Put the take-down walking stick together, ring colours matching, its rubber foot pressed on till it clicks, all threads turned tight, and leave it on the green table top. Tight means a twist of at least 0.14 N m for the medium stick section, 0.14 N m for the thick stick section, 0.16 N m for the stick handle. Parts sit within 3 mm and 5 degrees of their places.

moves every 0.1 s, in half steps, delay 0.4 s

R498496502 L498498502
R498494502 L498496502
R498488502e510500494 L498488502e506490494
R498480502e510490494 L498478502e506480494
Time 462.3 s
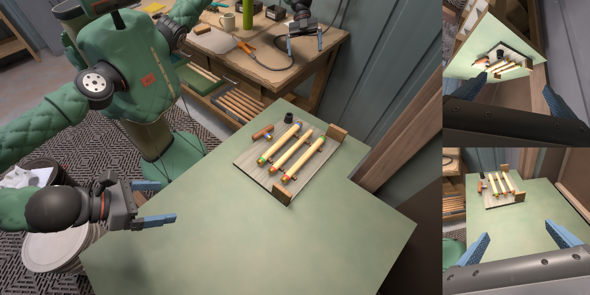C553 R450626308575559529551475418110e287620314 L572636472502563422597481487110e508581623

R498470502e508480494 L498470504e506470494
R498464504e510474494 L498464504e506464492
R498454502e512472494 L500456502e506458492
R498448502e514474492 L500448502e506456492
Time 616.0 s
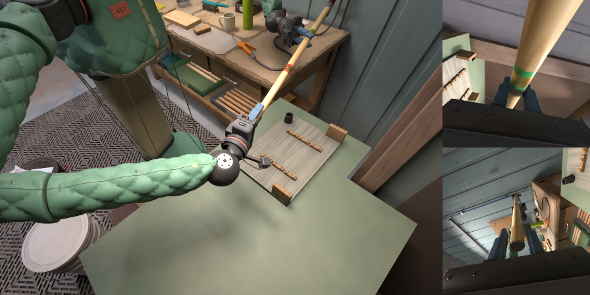C553 R512614369550502586500600498033e364582297 L571617460549500413500400500025e523562621

R498496500442498401500
R498498500442498401500e500554516
R498496500444500403500
R496498500444500403500e504556520
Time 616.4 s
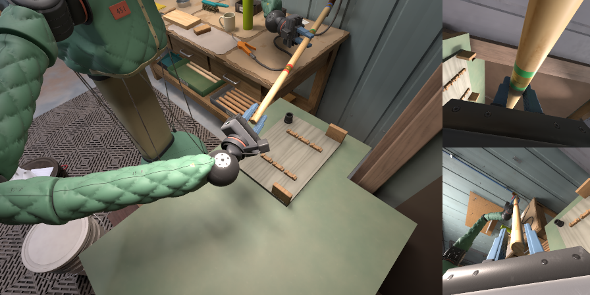C553 R513614369551501586564567461033e361592299 L571617460549500413500400500025e523562620

R496498500458498427500
R498496500479498462500
hold
R496498500500500500467
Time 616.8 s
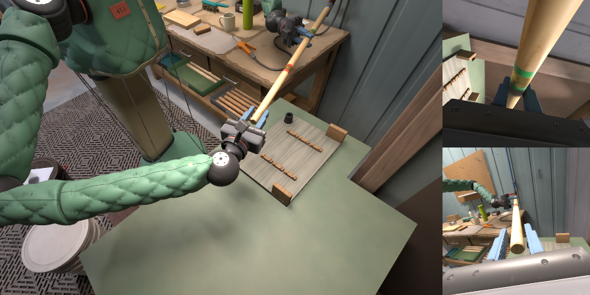C553 R513614369551501586585489449033e360602302 L571617460549500413500400500025e523562620

hold
hold
R498496500
hold
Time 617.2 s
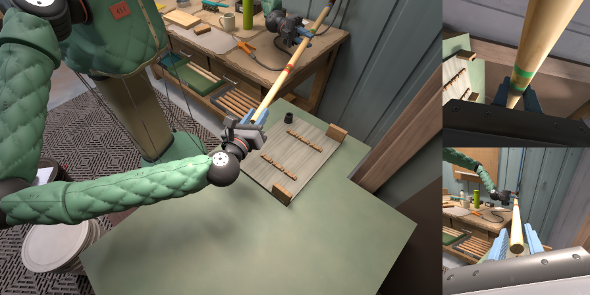C553 R513614369551501586580461453033e359608304 L571617460549500413500400500025e523562620

R498496500515502524500
R498498500537502563500e514470490
R498496500554502591500
R496496500560502599500e520450484
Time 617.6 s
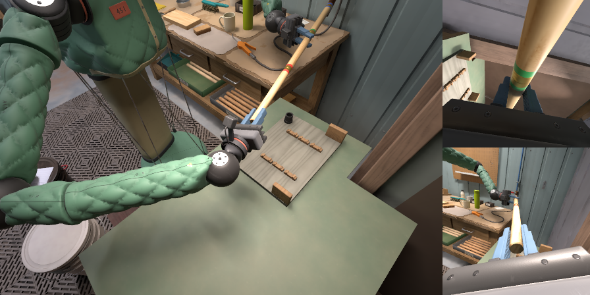C553 R513614369551501586580462454020e359607303 L571617460549500413500400500025e523562620

R496498500558502599500
R498496500558502599500
R498496500558502601500
R496498500558502599500e524450489
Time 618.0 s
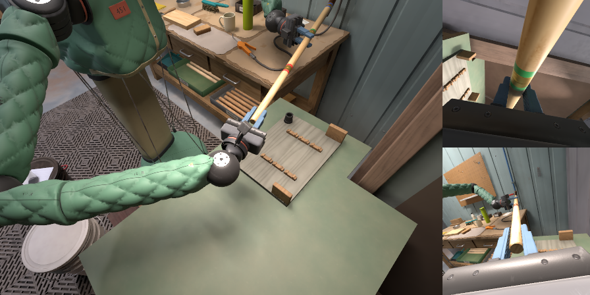C553 R513614369551501586585515450020e360601301 L571617460549500413500400500025e523562621

R496498500558502599500
R498496500558500599500
R498496500558500597500
R496496502560500599500e532456495
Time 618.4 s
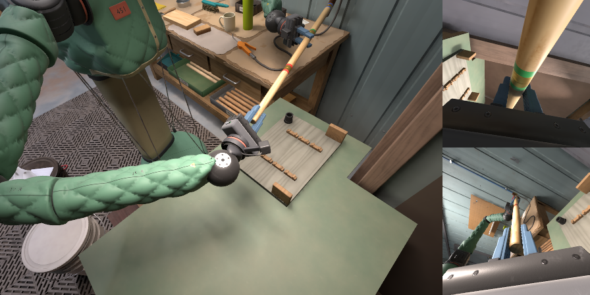C553 R513614369551502586546584471020e362591298 L571617460549500413500400500025e523562621

R496496502560500599500
R498496500558500597500
R498498500560500597500e532456497
R498496500560500599500
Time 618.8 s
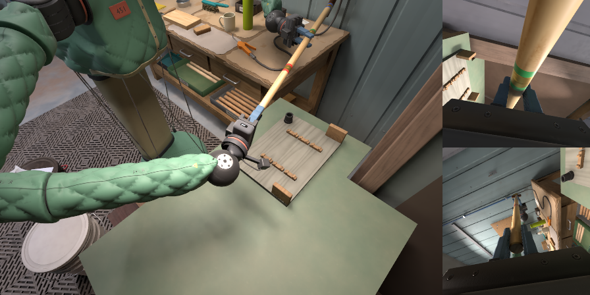C553 R513615369551502586477596512020e364581296 L571617460548500413500400500025e523562621

R498494502560500599500
R496494502558502597500
R496496500560502599500e538454503
R498496500560500597500
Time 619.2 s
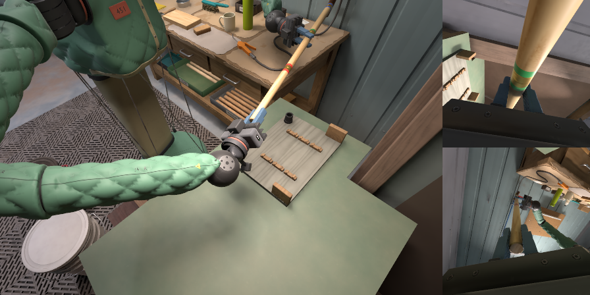C553 R513615369551501586423545545020e368570295 L571617460549500413500400500025e523562620

R498498500558500597500
R496498500560502599500e540452507
R496496500560502599500
R498496500560500599500
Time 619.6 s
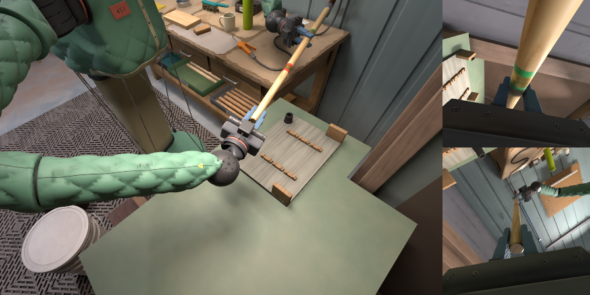C553 R513614369551501586420465548020e372560295 L571616460549500413500400501025e523562621

R498498500558500597500e552454515
R498496500560500599500
R496496500560500599500e552448519
R496494502560500599500
